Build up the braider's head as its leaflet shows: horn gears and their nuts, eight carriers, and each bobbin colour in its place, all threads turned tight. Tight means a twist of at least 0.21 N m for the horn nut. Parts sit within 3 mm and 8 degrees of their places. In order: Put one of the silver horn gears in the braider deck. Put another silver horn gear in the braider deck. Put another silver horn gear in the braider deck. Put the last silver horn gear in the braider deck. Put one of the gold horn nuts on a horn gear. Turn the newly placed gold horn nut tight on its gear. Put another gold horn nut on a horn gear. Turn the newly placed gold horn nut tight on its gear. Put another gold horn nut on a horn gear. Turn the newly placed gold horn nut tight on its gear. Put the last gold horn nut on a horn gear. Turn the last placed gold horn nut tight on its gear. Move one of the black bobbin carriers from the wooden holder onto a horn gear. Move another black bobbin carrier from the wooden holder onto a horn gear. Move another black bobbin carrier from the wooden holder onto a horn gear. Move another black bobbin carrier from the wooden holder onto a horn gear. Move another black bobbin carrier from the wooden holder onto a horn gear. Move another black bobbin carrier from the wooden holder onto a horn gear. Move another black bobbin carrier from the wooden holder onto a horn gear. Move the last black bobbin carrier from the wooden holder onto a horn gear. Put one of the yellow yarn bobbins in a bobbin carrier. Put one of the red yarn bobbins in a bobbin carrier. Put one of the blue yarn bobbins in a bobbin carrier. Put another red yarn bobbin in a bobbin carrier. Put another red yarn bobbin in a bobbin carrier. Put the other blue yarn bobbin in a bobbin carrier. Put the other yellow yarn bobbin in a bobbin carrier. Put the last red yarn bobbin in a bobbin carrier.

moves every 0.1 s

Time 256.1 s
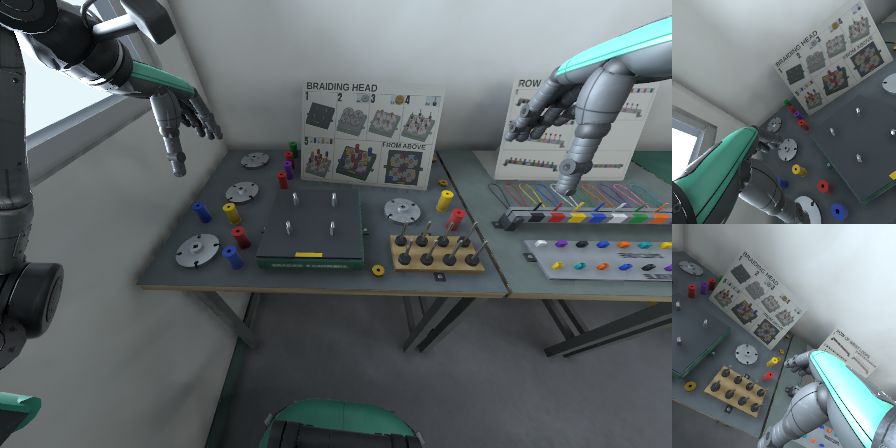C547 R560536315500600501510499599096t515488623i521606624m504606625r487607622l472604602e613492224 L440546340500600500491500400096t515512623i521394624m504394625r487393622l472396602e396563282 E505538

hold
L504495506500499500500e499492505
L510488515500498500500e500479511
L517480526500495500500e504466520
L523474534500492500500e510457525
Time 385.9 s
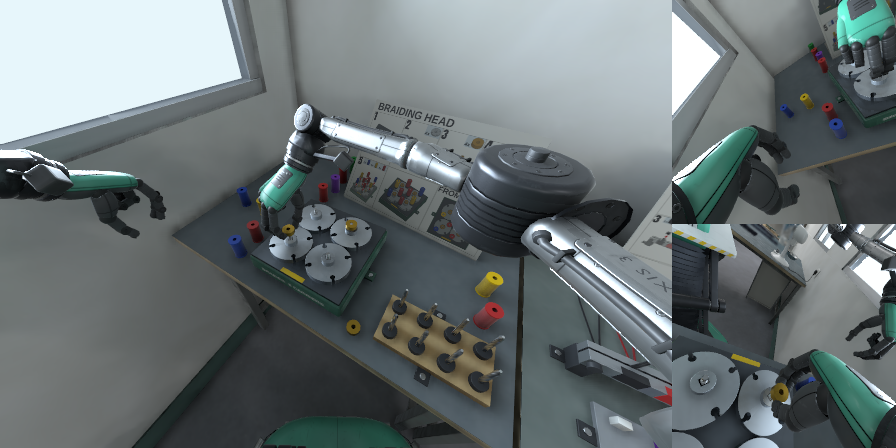C545 R472590341500600500424500435018t516531624i524566625m506563624r490543556l478542551e545538299 L403577333500600500472500404038t515480624i524427625m506427626r490460566l479461560e370529230 E501536

R500504500
R500506500
R500506500
hold
hold
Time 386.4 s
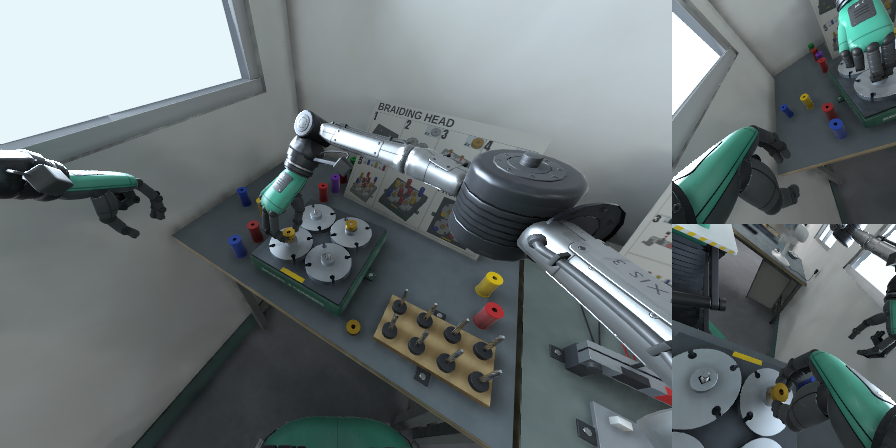C545 R472593341500600500424500435018t516532624i524566625m506563624r490543556l478542551e544539299 L403577333500600500472500404038t515480624i524427625m506427626r490460566l479461560e370529230 E501536

hold
R500503500
R500505500500504500500
R501505500500521500500t501517494
R502502500500540500500e554494502
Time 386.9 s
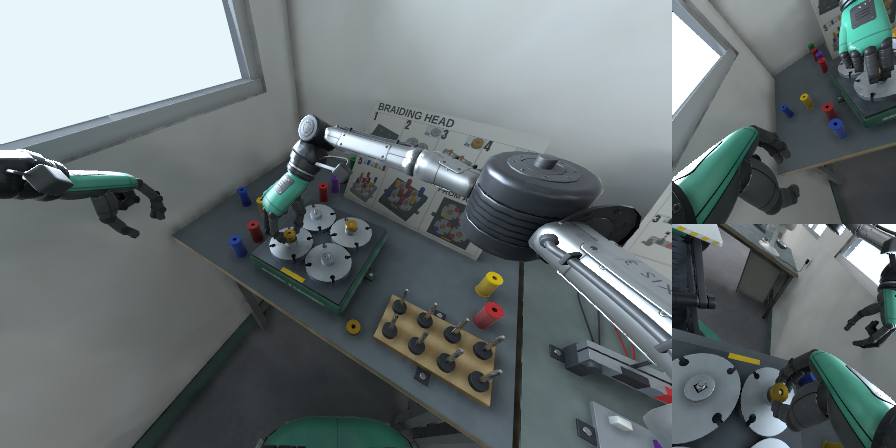C545 R472594341501600500414501449018t516532624i524566625m507563624r490543556l478542551e549540300 L403577333500600500472500404038t515480624i524427625m506427626r490460566l479461560e370529230 E501536

R503502500500552500500t502521493i497487496m499493497
R503501499500554500500t502524491i497485495m499491496
R502501499500550501500t503525490m499490496e534464494
R502501499500545501500i498484495
R502501499500541500500
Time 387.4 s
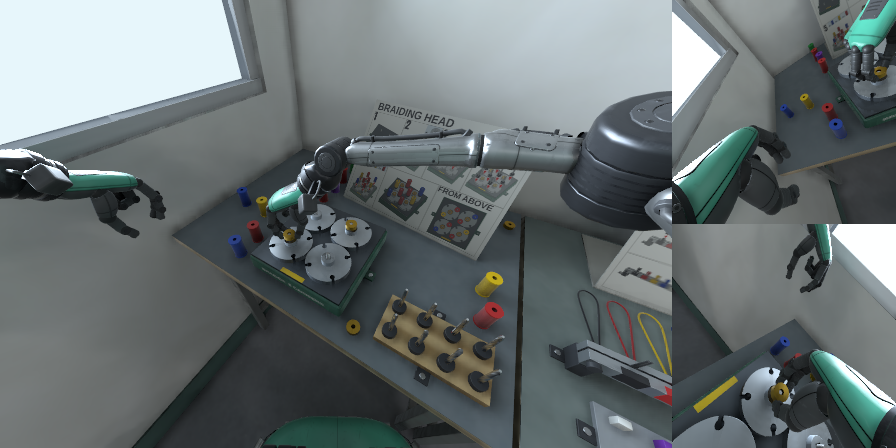C545 R473594340500600500405500531017t515532624i524566625m505563624r490543556l478542551e569526298 L403577334500600500472500404038t515480624i524427625m506427626r490460566l479461560e370529231 E501536

R501502499500537500500
R501502499500536499500e484463494
R501502498500537499500t503523491i497485495m500491496e489486498 Le500500500
R501502498500543499500e490502502
R501502498500549499500
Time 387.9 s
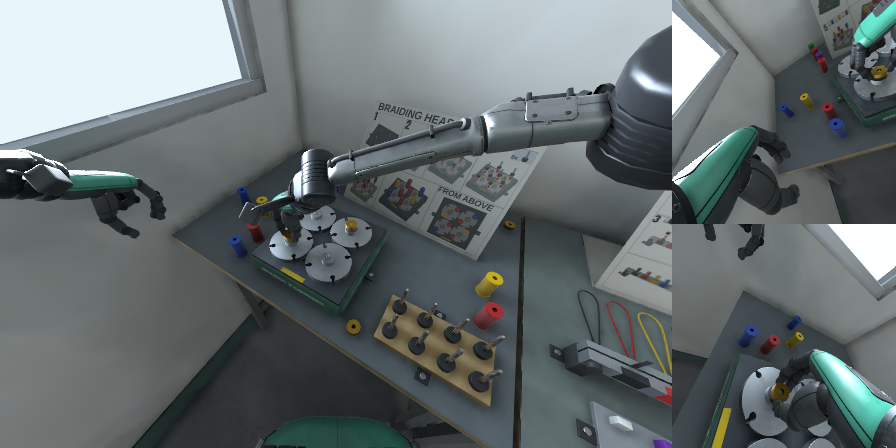C545 R473594340500600500438500579017t515532623i524566625m505563624r490543556l478542551e565514296 L403577333500600500472500404038t515480624i524427625m506427626r490460566l479461560e370529230 E501536

R501501499500553499500t503522492i498485495m500492496
R500501499500555499500e459501502
R500501499500555499500
R499501499500555499500e458528504
R499501499500555499500e463549505
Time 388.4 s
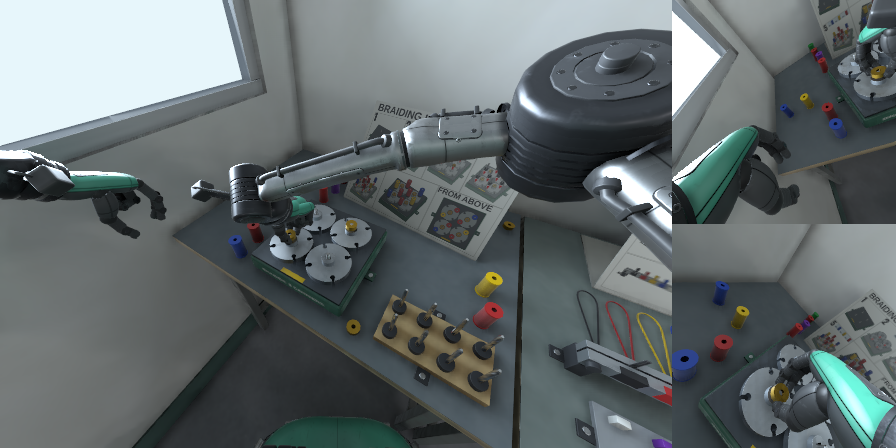C545 R472594339499600501534499594017t514532624i524565625m506563623r490543556l478542551e547518298 L403577334500600500472500404038t515480624i524427625m506427626r490460566l479461560e370529231 E501536

R500501499499550499500e466555502
R500501499499532499500
R501501499499514499500t506523491i497487496m500492497
hold
hold
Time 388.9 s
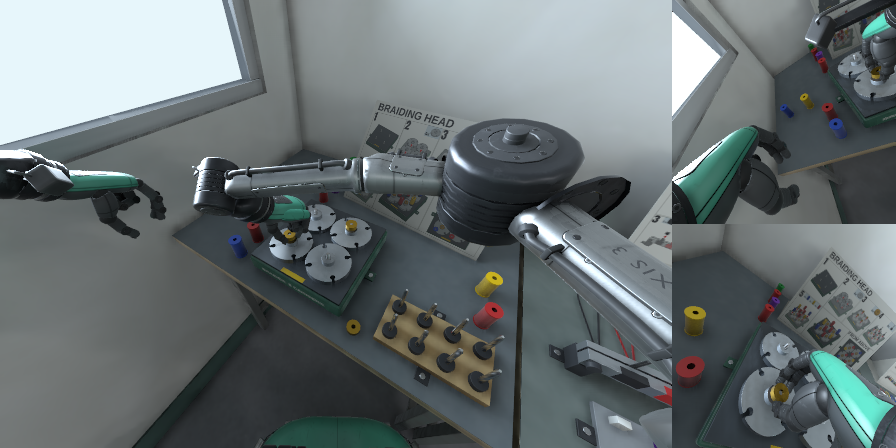C545 R472594339500600501567500574018t515531624i524565625m506562624r490543556l478542551e537532298 L403577334500600500472500404038t515480624i524427625m506427626r490460566l479461560e370529231 E501536

Ri498487496
R500501500499499500500t501511497i499494498m500497499e501507501
R500501501500498500500t499500500i501500500m500501500e502509501
R500501501500497500500t499499500i500501500m500501500e503509501
R500501500500493500500t500499500i500502500m500502500e507509501
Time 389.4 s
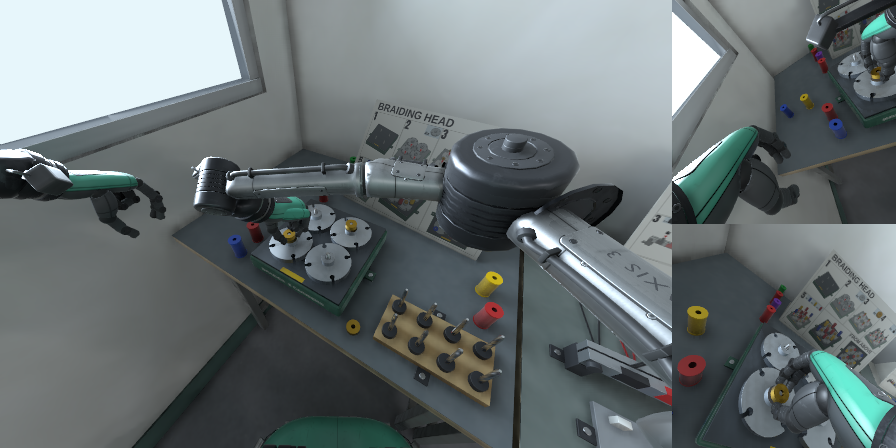C545 R472594339500600501564500576021t514529624i524566625m505563624r490543556l478542551e538534298 L403577333500600500472500404038t515480624i524427625m506427626r490460566l479461560e370529230 E501536

R501501500499477500500t500499500i500502500m500503500e523511504
R502500501499460500500t500498500i500503500m500504500
R502500501500449500500t500493500i500505500m500507501r500499502l500499501
R502499501500447501500t500493500i500504500m501505501r500498506l501498505
R501499500500446501500i500501500r500498504l500498504e548495498
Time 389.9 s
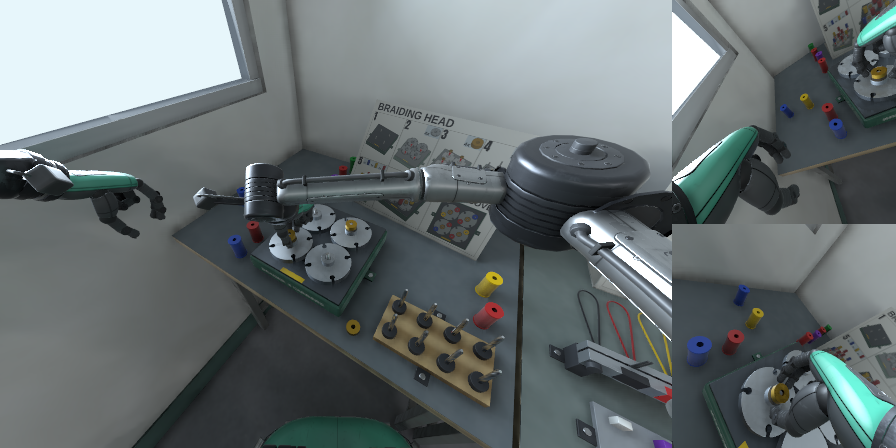C545 R473594340500600500497500600034t515522624i524572625m506571625r490542559l478540554e555536300 L403577333500600500472500404038t515480624i524427625m506427626r490460566l479461560e369529230 E501536

R501499501500446501500t500499500r500498506l501498506
R501499501500446501500r500499505
R501500501499447501500r500499505l501500504e529502495
R500499501499450501500r500500502l500500502
R499498502500454502500r500500501
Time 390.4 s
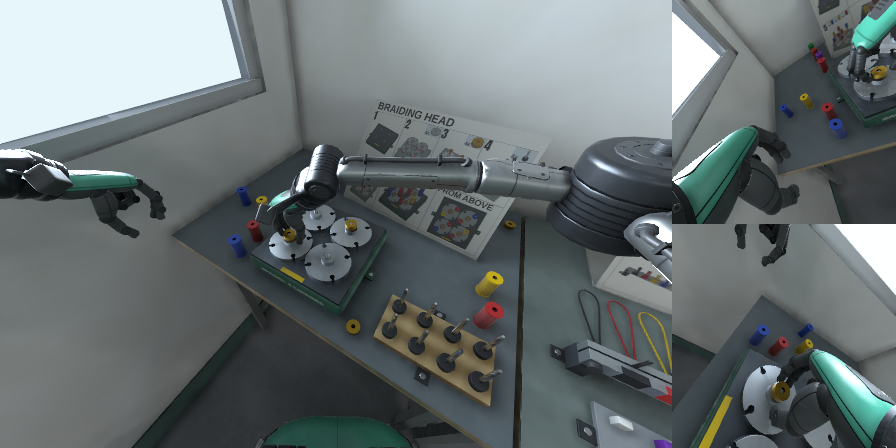C545 R473594340502600500420501560034t515522624i524571625m506571625r490540565l479539559e572535297 L403577333500600500472500404038t515480624i524427625m506427626r490460566l479461560e369529230 E501536

R499498502500455502500
R499499502500456502500
R498499501499454501500
R498500501499451500500
R497499501500448501500
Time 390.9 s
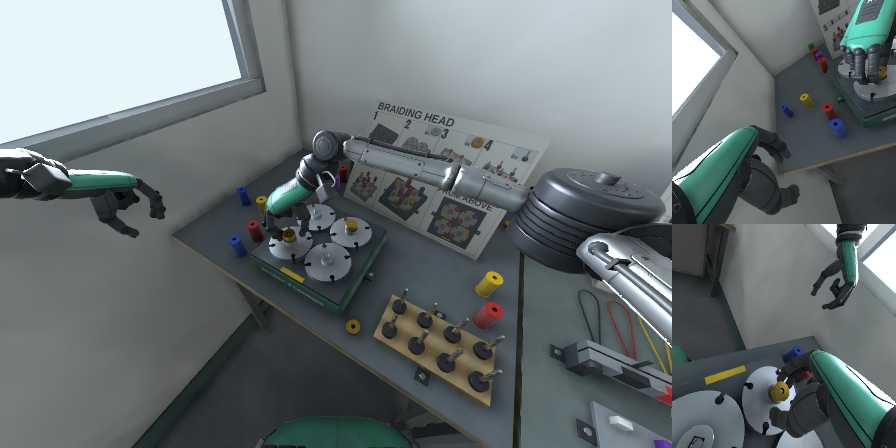C545 R473594341501600500401501484034t515522624i524571625m506571625r490540566l478539559e565544298 L403577333499600500472500404038t515480624i524427625m506427626r490460566l479461560e369529230 E501536

R497500501500447501500e444501503
R498499499500452501500
R499498499500471500500
R500499499500489500500
Re496495500
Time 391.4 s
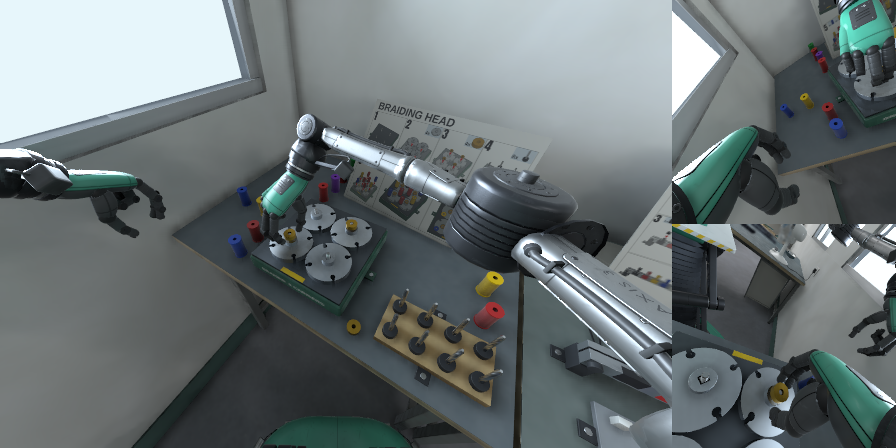C545 R472594340499600499423499436034t515522624i524571625m506571625r490540566l478539559e545544299 L403577333500600500472500404038t515480624i524427625m506427626r490460566l479461560e370529230 E501536

hold
hold
hold
hold
R500500501
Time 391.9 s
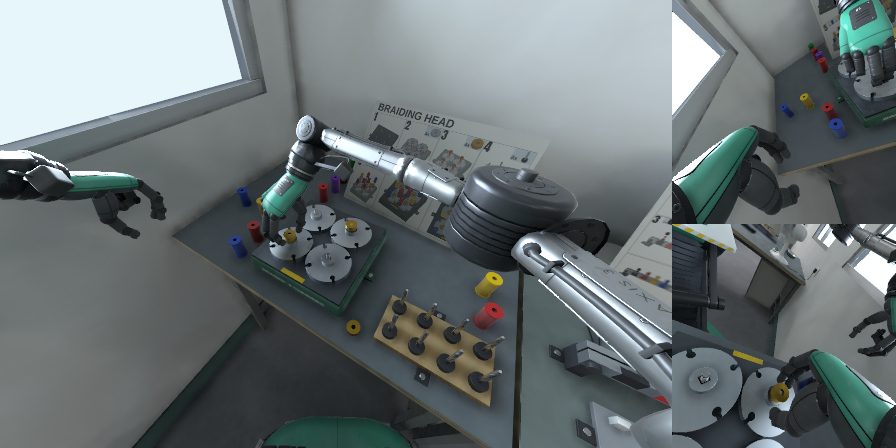C545 R472595340500600500423499436034t515522624i524571625m506571625r490540566l478539559e545544299 L403577334500600500472500404038t515480624i524427625m506427626r490460566l479461560e370529230 E501536

R501500501
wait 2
R500500500
hold
Rt500501500
R500499498t500506500i500495500m500494500
R500498496t500511500i500490500m500490500
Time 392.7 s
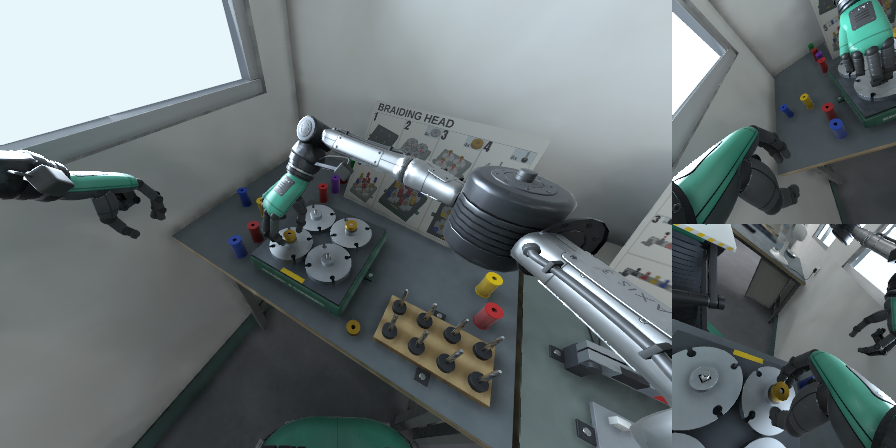C545 R472595341500600500423500436032t515524624i524570625m506570625r490540566l478539559e545544299 L403577334500600500472500404038t515480624i524427625m506427626r490460566l479461560e370529230 E501536

R500498496t501505499i499498500m500498500
Rt502514496i499494498m500495498r500500498l501501498
Rt503524492i498491497m499492496r500500497
R500499499t504528490i499488496m499489495l501500497
Ri498487496m499488495r500500497l500500498
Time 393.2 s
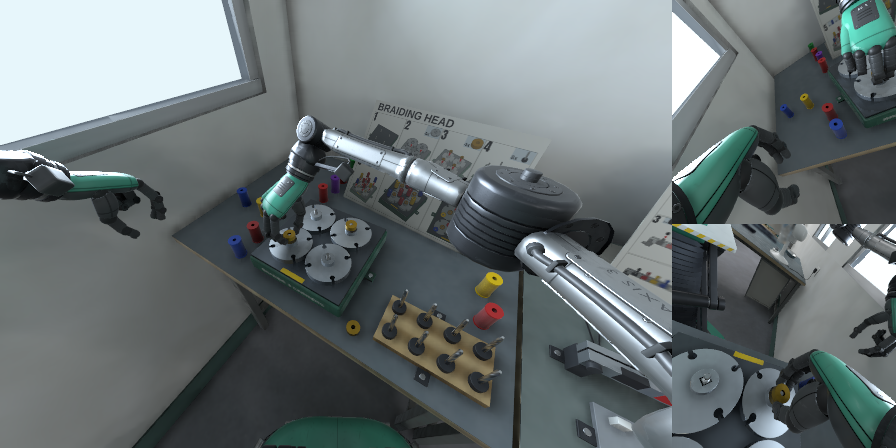C545 R472595340500600500423500436019t514530624i523565625m506564624r490540564l479540558e546544299 L403577333500600500472500404038t515480624i524427625m506427626r490460566l479461560e370529230 E501536

Rt504527490i498486496r500500497l500500498
R500499499500515499500l500500498
R500499499500535499500m500489496r500500497l501501498
R501499499501550500500l501501498e558497500
R501499499501554501500
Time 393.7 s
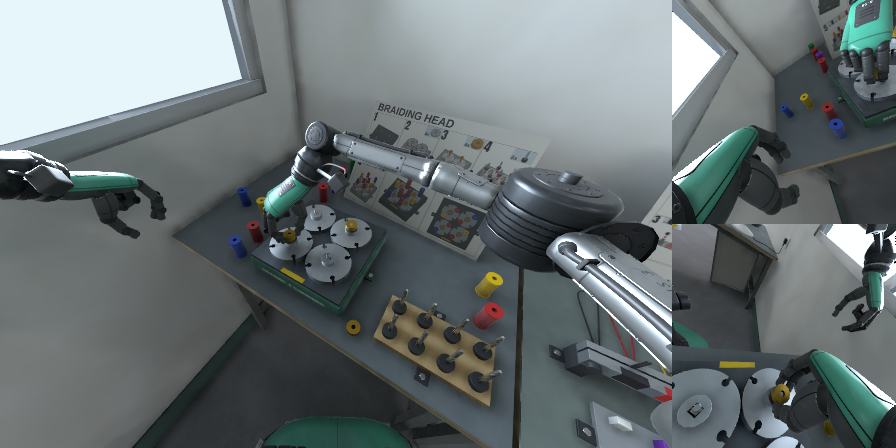C545 R472595340501600500408501462018t514530624i523564625m506563624r490540560l479540554e560544299 L403577334500600500472500404038t515480624i524427625m506427626r490460566l479461560e370529230 E501536

R500499499500551501500t505526490i498488496m500490496r500501498l500500498
R500499499500547501500t505525491r500501498e525476497
R499500499500544500500t505524491l500501498
R499500499500543500500m499491496r500501499l500501499e506485499
R499499499500543500500t504524491i499489496e500504500
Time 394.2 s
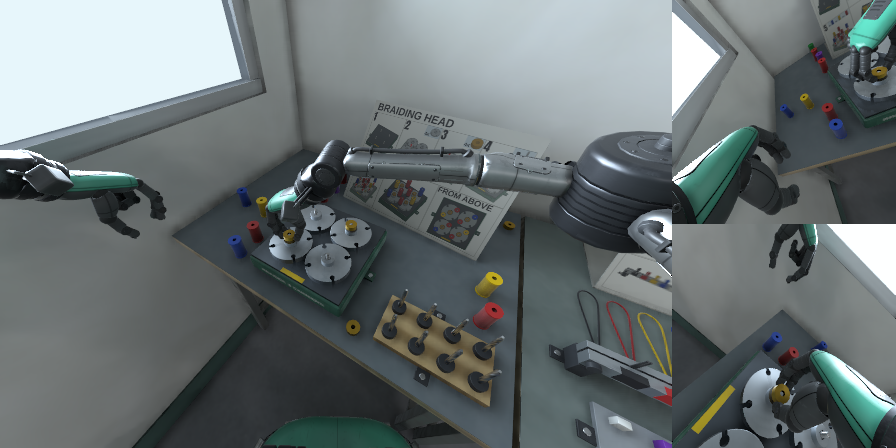C545 R472594340500600500413500549019t514530624i523564625m506563624r490541557l479541551e572534298 L403577334500600500472500404038t515480624i524427625m506427626r490460566l479461560e370529230 E501536

R499499500500547499500t504523491r499501499
R499499500500551499500
R499499500501554499500
R499499501501555499500t505525490i498488496m500490496r500501499
R499499501501555498500e453501504
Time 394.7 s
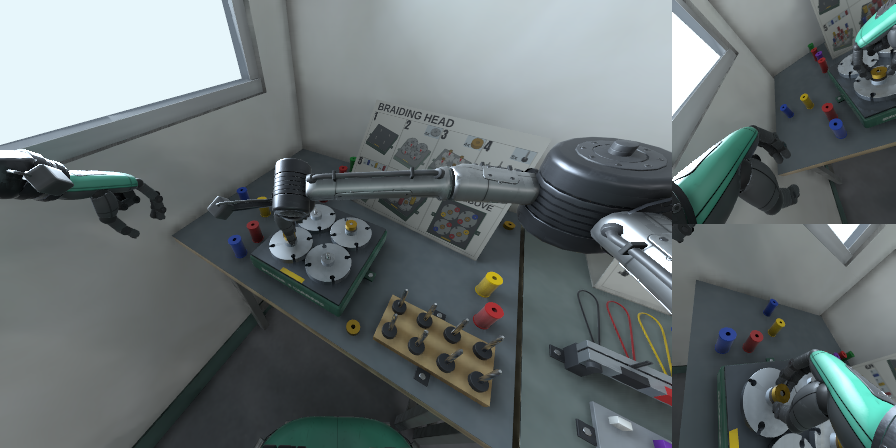C545 R472594340499600499481501598018t513530624i523564625m505563624r490542556l478541551e562536299 L403577333499600500472500404038t515480624i524427625m506427626r490460566l479461560e370529230 E501536

R499499502501555498500
R499499502501554498500t505527490i498487496
R499498502500554499500e447508494
R499498502500540499500
R500499501500520498500
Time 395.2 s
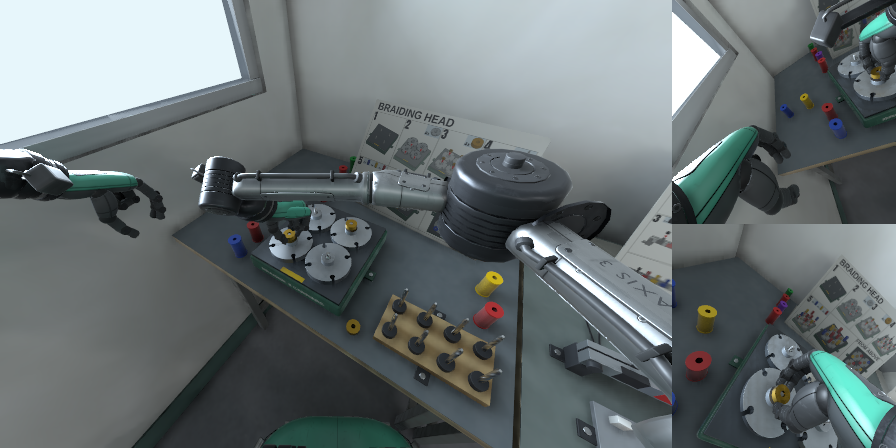C545 R472594339499600500563501578019t512530624i523564625m505563624r490543556l478541551e539539298 L403577333499600500472500404038t515480624i524427625m506427626r490460566l479461560e370529230 E501536

Rt506526490i499488496
R501499501500501499500
Rt506525491
R500499502t504517495i499493498m500494498
R500498502500499500500t501504499i500498499m500499499
R500498502500498500500t500499500i500501500m500501500
